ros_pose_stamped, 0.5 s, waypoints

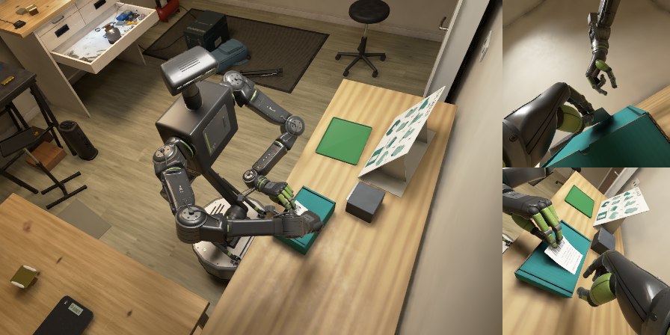R 546 -177 1009, -1 -5 -100, 21 98 -5, 11, tips 15 28 124, 15 65 125, 6 44 74, -10 40 66, -22 39 60. L 455 -92 973, 88 -21 -43, -42 8 -90, 0, tips 15 -39 124, 24 -49 125, 7 -51 126, -10 -43 56, -22 -41 51. Base. Camera 751 -705 2138, -36 49 -79, 87 47 -11
right_pose: {position: {x: 0.5458, y: -0.1766, z: 1.0090}, orientation: {x: -0.108, y: -0.994, z: 0.025, w: 0.004}}
right_gripper: {position: 0.0109}
right_thumb: {thumb_x: 0.0150, thumb_y: 0.0285, thumb_z: 0.1240}
right_index: {index_x: 0.0153, index_y: 0.0651, index_z: 0.1254}
right_middle: {middle_x: 0.0065, middle_y: 0.0435, middle_z: 0.0743}
right_ring: {ring_x: -0.0098, ring_y: 0.0400, ring_z: 0.0660}
right_little: {little_x: -0.0217, little_y: 0.0390, little_z: 0.0596}
left_pose: {position: {x: 0.4548, y: -0.0925, z: 0.9728}, orientation: {x: -0.529, y: 0.659, z: -0.423, w: 0.328}}
left_gripper: {position: 0.0000}
left_thumb: {thumb_x: 0.0147, thumb_y: -0.0392, thumb_z: 0.1239}
left_index: {index_x: 0.0240, index_y: -0.0495, index_z: 0.1248}
left_middle: {middle_x: 0.0065, middle_y: -0.0509, middle_z: 0.1255}
left_ring: {ring_x: -0.0099, ring_y: -0.0432, ring_z: 0.0561}
left_little: {little_x: -0.0217, little_y: -0.0414, little_z: 0.0512}
base: {forward: 0.0000, left: 0.0000, turn_left: 0.000}

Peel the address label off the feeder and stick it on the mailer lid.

right_pose: {position: {x: 0.5460, y: -0.1759, z: 1.0088}, orientation: {x: -0.108, y: -0.994, z: 0.024, w: 0.004}}
right_thumb: {thumb_x: 0.0151, thumb_y: 0.0283, thumb_z: 0.1240}
right_index: {index_x: 0.0152, index_y: 0.0656, index_z: 0.1254}
right_middle: {middle_x: 0.0064, middle_y: 0.0435, middle_z: 0.0743}
right_ring: {ring_x: -0.0098, ring_y: 0.0401, ring_z: 0.0661}
right_little: {little_x: -0.0214, little_y: 0.0390, little_z: 0.0589}
left_pose: {position: {x: 0.4497, y: -0.0916, z: 0.9586}, orientation: {x: -0.525, y: 0.654, z: -0.431, w: 0.334}}
left_thumb: {thumb_x: 0.0148, thumb_y: -0.0494, thumb_z: 0.1206}
left_index: {index_x: 0.0221, index_y: -0.0436, index_z: 0.1222}
left_middle: {middle_x: 0.0055, middle_y: -0.0449, middle_z: 0.1219}
left_ring: {ring_x: -0.0100, ring_y: -0.0434, ring_z: 0.0560}
left_little: {little_x: -0.0210, little_y: -0.0406, little_z: 0.0520}
